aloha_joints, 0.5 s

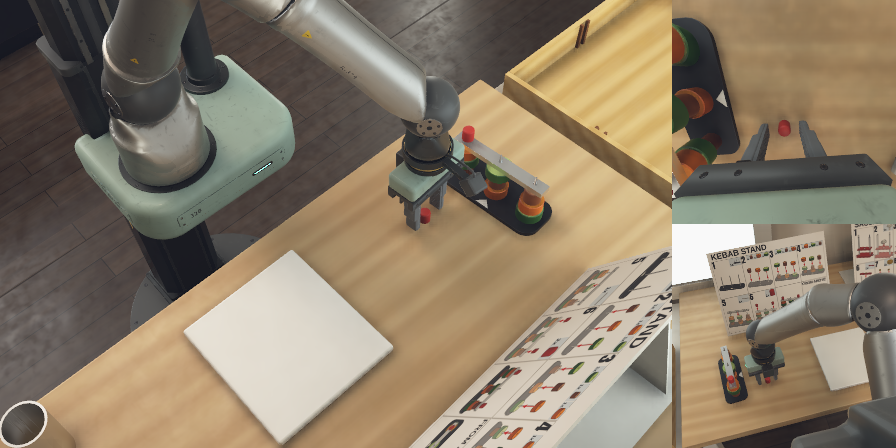R joints -4 26 31 117 -19 42 41, 429 219 841, 0 0 -100, 9 -100 0, 42. Torso joints 427. Camera 905 -278 1781, -48 33 -81, 65 76 -7
[-0.066, 0.450, 0.535, 2.035, -0.335, 0.738, 0.721, 0.39, 0.427]

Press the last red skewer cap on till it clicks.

[-0.065, 0.448, 0.535, 2.030, -0.332, 0.744, 0.717, 0.00, 0.427]
